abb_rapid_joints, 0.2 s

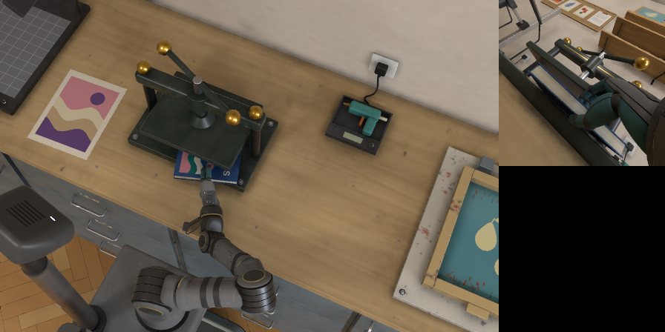R joints 76 69 51 141 -63 -57 -32, 458 68 908, 75 40 -53, 47 25 85, 20, tips 12 25 104, 17 56 105, 3 58 106. Torso joints 532. Camera -242 -388 2645, 40 18 -90, 42 -91 1
MoveAbsJ [75.9,68.7,50.7,141.2,-62.9,-56.5,-32.3], vmax, fine, tool0;
g_MoveTo 19.6;
Set_thumb [12.1,25.2,104.5];
Set_index [17.3,56.5,104.9];
Set_middle [2.9,58.3,105.7];
Set_torso [532.1];

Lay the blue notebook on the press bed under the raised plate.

MoveAbsJ [75.6,68.3,50.7,141.1,-61.7,-55.6,-32.4], vmax, fine, tool0;
g_MoveTo 6.8;
Set_thumb [12.1,27.1,104.0];
Set_index [17.3,55.5,104.9];
Set_middle [2.9,57.3,105.7];
